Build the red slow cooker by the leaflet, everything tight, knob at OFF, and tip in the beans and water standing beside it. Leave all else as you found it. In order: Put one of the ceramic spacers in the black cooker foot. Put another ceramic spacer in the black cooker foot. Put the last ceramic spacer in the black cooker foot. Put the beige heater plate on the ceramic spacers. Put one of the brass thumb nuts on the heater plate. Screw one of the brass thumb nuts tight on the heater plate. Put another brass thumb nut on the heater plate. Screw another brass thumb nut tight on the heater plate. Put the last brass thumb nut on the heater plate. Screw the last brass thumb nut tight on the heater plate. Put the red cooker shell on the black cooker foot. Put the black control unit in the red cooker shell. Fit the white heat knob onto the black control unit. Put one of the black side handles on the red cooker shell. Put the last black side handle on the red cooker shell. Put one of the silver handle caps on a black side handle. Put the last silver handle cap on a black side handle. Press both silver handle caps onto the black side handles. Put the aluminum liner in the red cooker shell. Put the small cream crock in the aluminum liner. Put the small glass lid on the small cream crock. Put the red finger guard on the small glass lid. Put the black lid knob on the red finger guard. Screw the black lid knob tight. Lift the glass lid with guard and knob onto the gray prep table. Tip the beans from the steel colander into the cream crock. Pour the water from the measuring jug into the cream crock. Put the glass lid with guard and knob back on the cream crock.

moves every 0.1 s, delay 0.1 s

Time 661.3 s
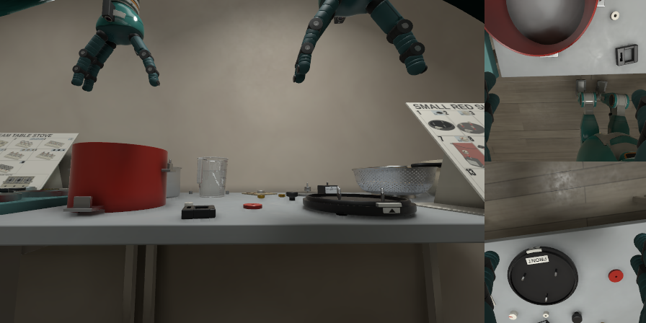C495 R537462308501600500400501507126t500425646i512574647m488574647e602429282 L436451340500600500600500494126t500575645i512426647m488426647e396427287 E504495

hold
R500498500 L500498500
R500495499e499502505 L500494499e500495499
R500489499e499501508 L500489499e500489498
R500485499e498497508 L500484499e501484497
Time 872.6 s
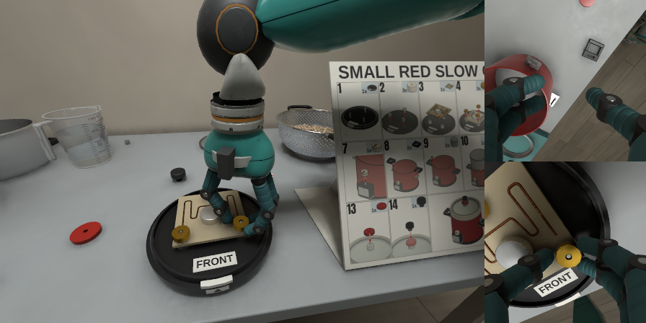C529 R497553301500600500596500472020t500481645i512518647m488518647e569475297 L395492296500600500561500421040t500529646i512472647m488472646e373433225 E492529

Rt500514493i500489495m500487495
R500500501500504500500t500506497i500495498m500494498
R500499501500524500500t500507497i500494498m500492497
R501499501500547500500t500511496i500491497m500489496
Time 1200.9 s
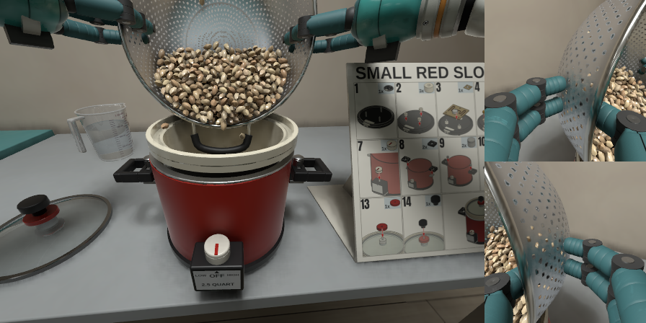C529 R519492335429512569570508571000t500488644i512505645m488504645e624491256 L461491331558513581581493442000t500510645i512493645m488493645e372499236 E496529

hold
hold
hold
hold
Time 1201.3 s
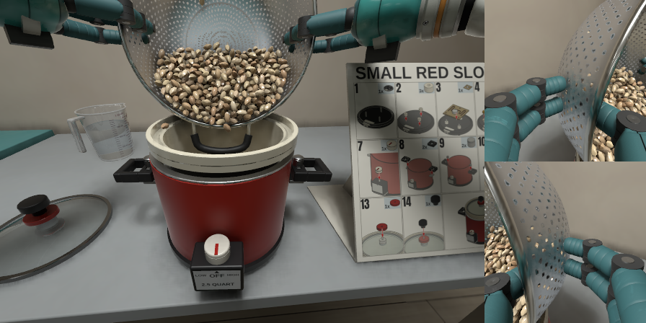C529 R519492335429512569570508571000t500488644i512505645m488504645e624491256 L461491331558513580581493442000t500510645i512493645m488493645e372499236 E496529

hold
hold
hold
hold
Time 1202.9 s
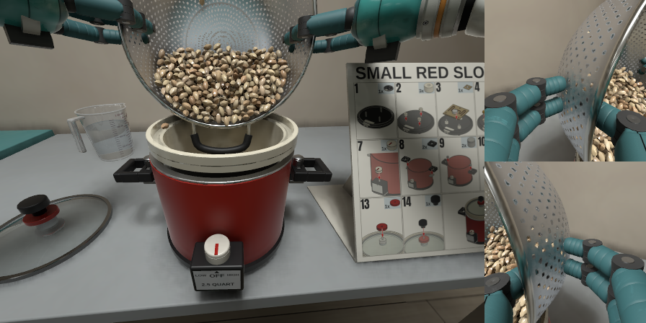C529 R519492335429512569570508571000t500488644i512505645m488504645e624491256 L461491331558512580581493442000t500510645i512493645m488493645e372499236 E496529

R501499494503498500500 L500497493503502499500
R501499494503498500500 L500497493504502499500e500509493
R501500493503497500500 L500497494504503499500e501510492
R501500493504497500500 L500497494504503499500e500507492
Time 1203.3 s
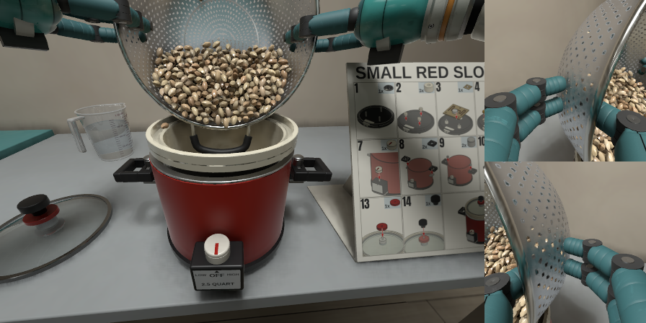C529 R519492333428509569570506571000t500488644i512505645m488504645e625494254 L461491329558509581581495442000t500510645i512493645m488493645e373502234 E496529

R501498493 L500495493504503499500e500505493
R501500493503498500500 L500497493503502499500
R501500494504497499500 L500497494504502499500
R501500495503497499500 L500497495504503499500e500504493
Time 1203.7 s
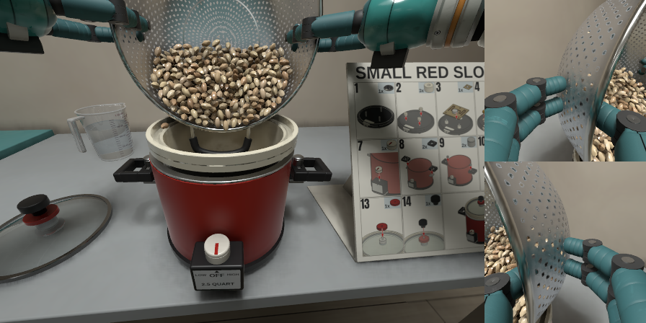C529 R519492331429506570570502571000t500488644i512506645m488504645e625497251 L461491327558506581581498442000t500510645i512493645m488493645e374507231 E496529

R501500496503497500500 L500497495504503499500e500505493
R501500496503497500500 L500497495504503499500e500505494
R501501496503497500500 L500498496504503499500e500504494
R501499495504498500500 L500496496504502499500e500503495
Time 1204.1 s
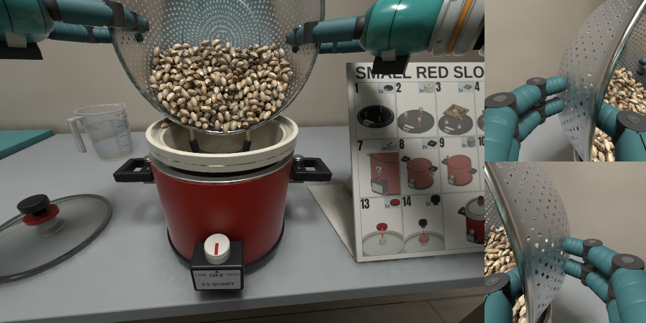C529 R519493330428503569569500572000t500488644i512506645m488504645e624500250 L461491325558503581581501441000t500510645i512493645m488493645e376512229 E496529

R501499495504498500500 L500495495504502500500i500519491m500520490e500502495
R501500495503497499500 L500496495504503500500e499503495
R500497496503497499500 L500495495504503499500e499502495
R500499496503497500500 L500496495504503499500e499502495
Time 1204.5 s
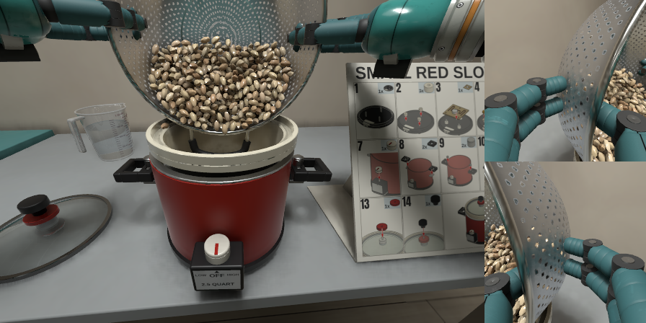C529 R519492328428499570570496572000t500488644i512506645m488504645e624504247 L461491324558500581581504442000t500510645i512493645m488493645e379517226 E496529

R501498495503497500500 L500495495504503499500e499501495
R501498495503497499500 L500496495504503499500e499501495
R501498496504497499500 L500495495504503500500e499500496
R501500496 L500497496503502500500e498500496
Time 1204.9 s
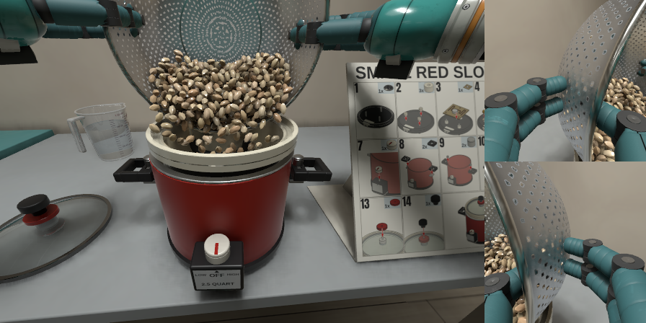C529 R519491327428496569570494572000t500487644i512506645m488504645e624506246 L461490322559496581581506442000t500510645i512493645m488493645e380520225 E496529

R501500496503497500500 L501496496504502499500e498499496
R501499496504497500500 L501496495504503499500e497499496
R500499495503497499500 L500497495504503500500e497499496
R500500495503497499500 L500497496504503500500e498499496
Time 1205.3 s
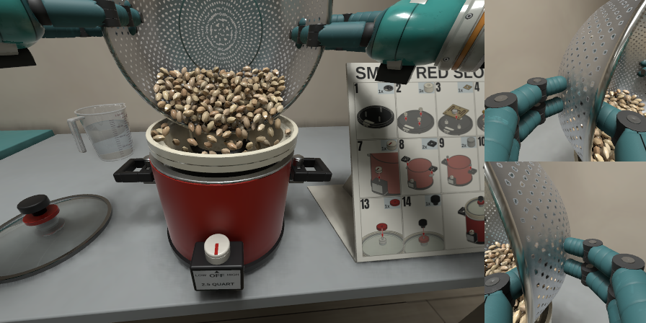C529 R519491326428493569569491571000t500487644i512506645m488504645e623509244 L462490321558493581581509442000t500510645i512494645m488493645e382523223 E496529

R500499495504497499500 L500495495504503500500e498498496
R501500495503497499500 L501496495503503500500e497498496
R501500496503497499500 L501498496503503500500e497499496
R500499496503497499500 L500497496504503499500e496498496
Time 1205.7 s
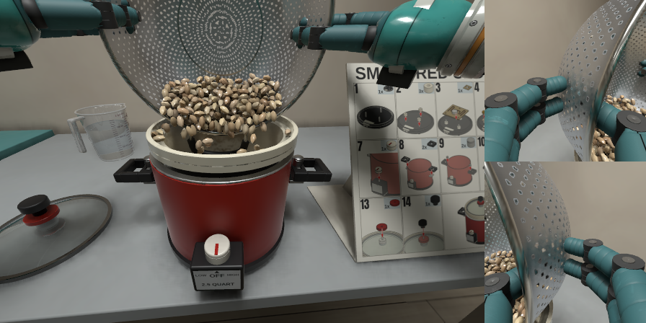C529 R520491324428490569570488571000t500487644i512506645m488504645e622511242 L462490320559490580581512442000t500510645i512494645m488493645e384526221 E496529

R500500496503497499500 L500497496504502499500
R500500495503497499500 L501497495504502500500
R501500495503497499500 L501496495504503500500
R500500495503497499500 L500497495503503500500
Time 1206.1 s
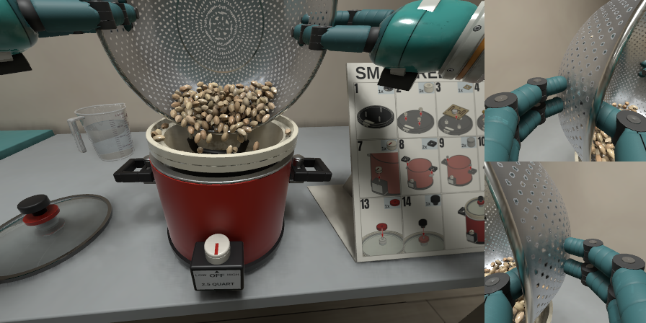C529 R520491323428486568570485570000t500487644i512506645m488504645e621515240 L462489318559486580581515443000t500510645i512494645m488493645e386528218 E496529

R500500496503497499500 L500498496503503500500
R500500496503497499500 L501498496504503500500
R501500494504497499500 L501498494505503500500
R501501493505497499500 L501498493506503500500e496499494
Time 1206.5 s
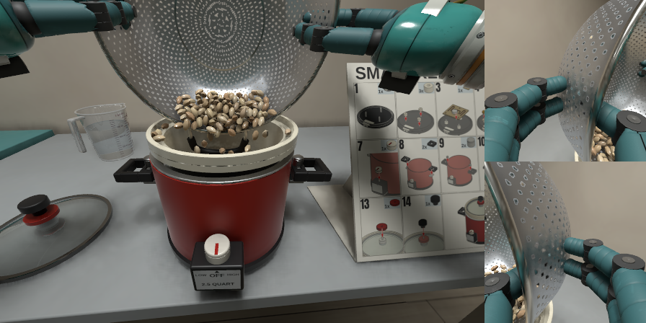C529 R520491322429483568570483569000t500487644i512506645m488504645e621517238 L462489317559483579581518444000t500510645i512494645m488493645e386529217 E496529

R500501493506497499500 L501498492506502500500e497499493
R500501493506497499500 L501497493506502500500e494497494
R501500492506496499500 L501497493506503500500e492493495
R500502493505496499500 L500499493506503500500e491494495
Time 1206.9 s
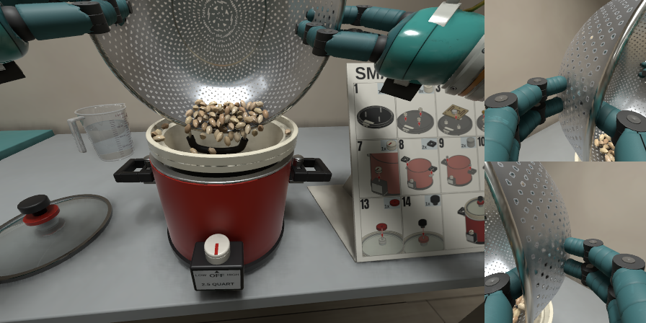C529 R520491319428476566570477568001t500487644i512506645m488504645e618522233 L462489314559477577580523445000t500510645i512494645m488493645e388531213 E496529

R500501493506497499500 L500498493506503500500e491493496
R501502493506497499500 L501500493506503500500e490493497
R501501492506497498500 L501498493506502500500e489491498
R500502493505497498500 L501499493506502501500e488490498
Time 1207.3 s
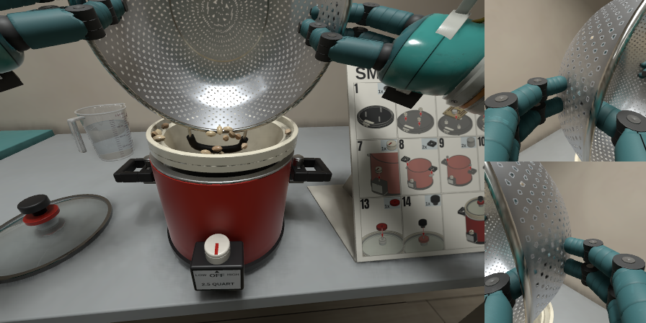C529 R520490316429471564570473566001t500487644i512506645m488504645e616526230 L462489311560472575580528447000t500510645i512494645m488493645e388531211 E496529

R500501493506497499500 L501498493506503501500
R500502493505496499500 L500500494506503500500
R500502495503496498500 L500500496
hold
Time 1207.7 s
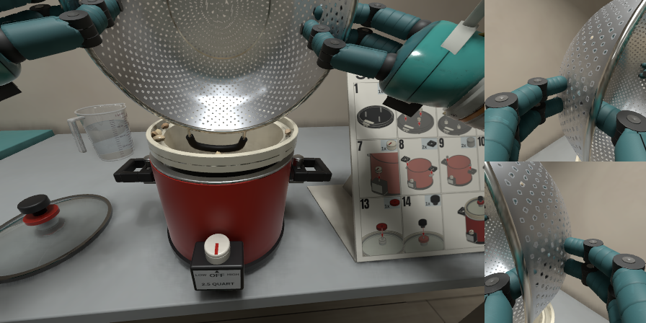C529 R520491314429466561570469564001t500487644i512506645m488504645e613530226 L463489309560466572580532449000t500510645i512494645m488493645e386530209 E496529

R501501499501497498500
hold
hold
R499497507493497497500 L500495507494502500500
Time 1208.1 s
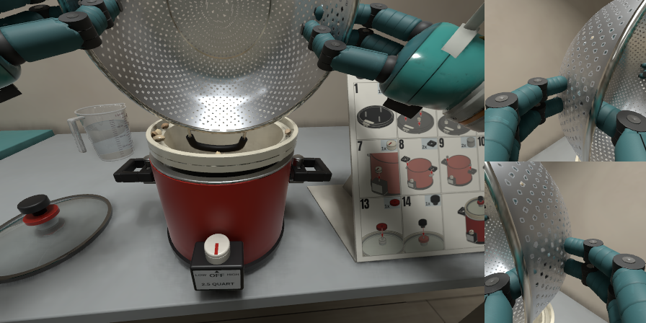C529 R521491314429465561570468564001t500487644i512506645m488504645e612531225 L463489309560466572580532449000t500510645i512494645m488493645e386530208 E496529

R499495514486497497500 L500492515487502500500
R499493519483497496500 L500490519483502499500
R499493521481498496500 L499492521481502499500
R498494521481498497500 L499493521481502498500
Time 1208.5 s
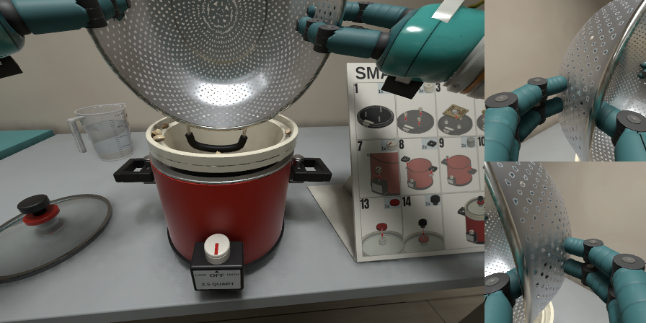C529 R520489321428482567570482570001t500487644i512506645m488504645e620517238 L462487316559483579581518444000t500510645i512494645m488493645e390532217 E496529

R499496521480498497500 L499496521480502498500
R499499521480498497500 L500499521480503499500
R499499520481498497500 L500499521481503499500
R499498520480498497500 L499498520481503498500
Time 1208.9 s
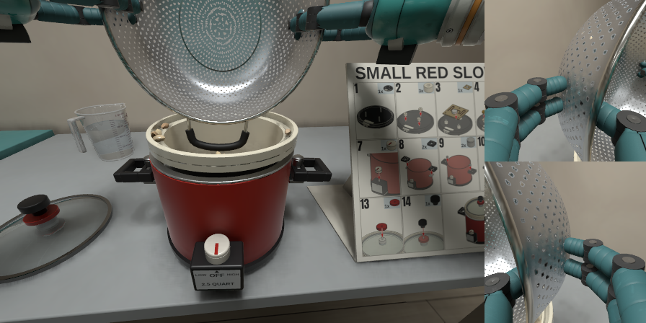C529 R519489329428501569569499572000t500488644i512506645m488504645e624502248 L461487325558502581581501442000t500510645i512494645m488492645e390529227 E496529

R499496520480498498500 L499497520480502498500
R499495520481499498500 L499496519480502498500
R499495519481499498500e495441520 L499496519480503498500
R499495516480499498500 L499496517481503498500
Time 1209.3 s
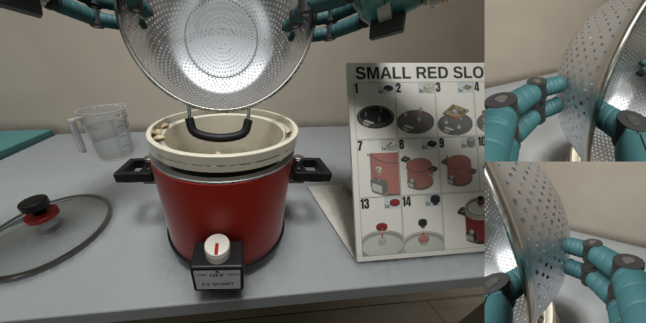C529 R518488338429523566570518569000t500488644i512505645m488504645e625481259 L460486334558523578582482445000t500510645i512493645m488492645e389520241 E496529

R500496514480499499500 L499497514480503498500
R500497513481499499500 L499498512480503498500
R500498513481499498500 L499499512480502497500
R499499510480499498500 L498499510481502497500
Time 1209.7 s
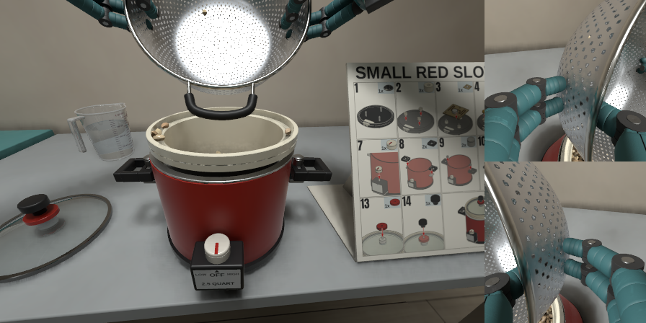C529 R518487344430543557571535561000t500488644i512505645m488504645e620461266 L460486340559543569581465453000t500510645i512493645m488493645e389507253 E496529

R499499506480499499500 L498499507481502497500
R499500504480499499500t500527485i500482491 L498499505480502497500
R499500503481499499500 L498500503480502497500e511484517
R499500501482499500500 L498499501482502497500
